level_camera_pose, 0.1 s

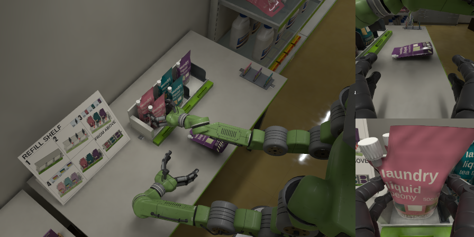R -96 1249 892, -75 36 56, 60 0 80, 76, tips 18 -49 146, 18 43 147, -18 45 147, -18 -45 147. L 13 1278 633, 59 21 78, 80 0 -60, 124, tips 18 70 146, 18 -70 146, -18 -70 146, -18 70 147. Base. Camera 2195, 0 83 56, 100 0 0
R476812473425536556560500580076t500500500i500500500m500500500r500500500 L503820408559521578580500440124t500500500i500500500m500500500r500500500 B500500500

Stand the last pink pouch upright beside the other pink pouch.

R476814473426535557561500579061t500503500i500495500m500495500r500506499 L503819408i500499500
